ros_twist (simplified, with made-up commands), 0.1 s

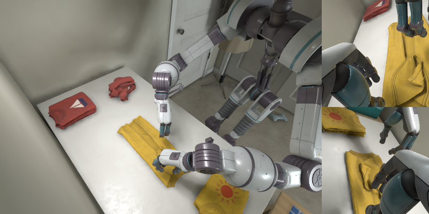R 629 65 108, 0 -1 -100, 37 93 -1, 38, tips 21 29 153, 30 87 154, 6 88 154. L 697 268 111, 1 -1 -100, -71 70 -1, 34, tips 21 -31 153, 30 -85 155, 6 -85 155. Base. Camera 893 533 841, -31 -61 -73, -92 40 5

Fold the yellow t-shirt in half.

right_twist: {linear: {x: -0.040, y: 0.105, z: -0.004}, angular: {x: 0.00, y: 0.01, z: 0.53}}
right_gripper: {position: 0.038}
right_thumb: {thumb_x: 0.000, thumb_y: 0.000, thumb_z: 0.000}
right_index: {index_x: 0.000, index_y: 0.000, index_z: 0.000}
right_middle: {middle_x: 0.000, middle_y: 0.000, middle_z: 0.000}
left_twist: {linear: {x: 0.012, y: 0.056, z: -0.005}, angular: {x: 0.00, y: -0.01, z: -0.36}}
left_gripper: {position: 0.035}
left_thumb: {thumb_x: 0.000, thumb_y: 0.000, thumb_z: 0.000}
left_index: {index_x: 0.000, index_y: 0.000, index_z: 0.000}
left_middle: {middle_x: 0.000, middle_y: 0.000, middle_z: 0.000}
cmd_vel: {linear: {x: 0.000, y: 0.000}, angular: {z: 0.00}}
